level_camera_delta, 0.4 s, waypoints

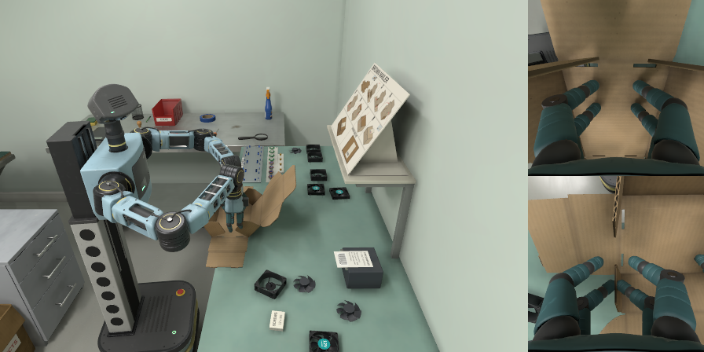R -128 828 1092, 0 100 0, 5 0 100, 32, tips 18 -24 131, 19 24 131, -19 7 128, -19 -7 128. L -150 881 1276, 0 100 0, 100 0 -4, 44, tips 19 30 131, 19 -30 131, -19 -30 131, -19 30 131. Base. Camera 1698, -1 49 87, 100 3 0

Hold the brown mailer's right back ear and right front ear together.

R490507501500500500499t500500500i500500500m500485492r500515492 L500515501500500500504t500501500i500498501m500500501r500500500 B500500500
